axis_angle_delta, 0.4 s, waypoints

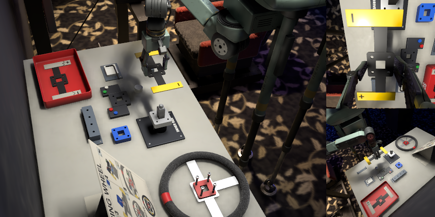R 537 26 1004, 0 -1 -100, 100 0 0, 63. Base. Camera 883 1000 1844, -26 -65 -71, -94 33 4

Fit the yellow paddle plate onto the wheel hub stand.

position: 3.1 16.0 0.0; rotation: 0.98 -0.20 0.07 0.3; gripper: 5.4
base: 0.0 0.0 0.0
